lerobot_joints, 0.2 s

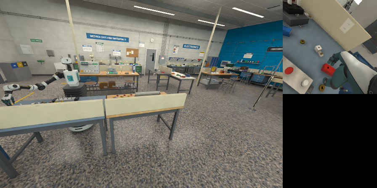R joints 53 40 59 45 -81 -28, 592 -541 95, 0 0 -100, 99 17 0, 50, tips 15 15 124, 24 80 126, 6 79 125, -10 40 66, -21 39 60. Torso joints 319. Base. Camera 2086 789 819, -88 26 -40, 26 96 6
{"j1.pos": 52.7, "j2.pos": 40.1, "j3.pos": 59.3, "j4.pos": 45.3, "j5.pos": -80.8, "j6.pos": -28.5, "grip.pos": 52, "thumb_x.pos": 15.2, "thumb_y.pos": 14.7, "thumb_z.pos": 124.0, "index_x.pos": 24.1, "index_y.pos": 79.6, "index_z.pos": 125.6, "middle_x.pos": 6.1, "middle_y.pos": 79.4, "middle_z.pos": 124.9, "ring_x.pos": -9.7, "ring_y.pos": 40.3, "ring_z.pos": 66.0, "little_x.pos": -21.4, "little_y.pos": 39.0, "little_z.pos": 59.9, "t1.pos": 318.5, "forward.pos": 0.0, "left.pos": 0.0, "turn_left.pos": 0.0}

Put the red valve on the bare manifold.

{"j1.pos": 52.4, "j2.pos": 40.1, "j3.pos": 59.7, "j4.pos": 45.4, "j5.pos": -80.8, "j6.pos": -28.3, "grip.pos": 52, "thumb_x.pos": 15.3, "thumb_y.pos": 14.4, "thumb_z.pos": 124.0, "index_x.pos": 24.2, "index_y.pos": 79.8, "index_z.pos": 125.6, "middle_x.pos": 6.1, "middle_y.pos": 79.6, "middle_z.pos": 125.0, "ring_x.pos": -9.7, "ring_y.pos": 40.2, "ring_z.pos": 65.3, "little_x.pos": -21.2, "little_y.pos": 39.3, "little_z.pos": 59.8, "t1.pos": 318.5, "forward.pos": 14.9, "left.pos": -23.3, "turn_left.pos": 0.7}
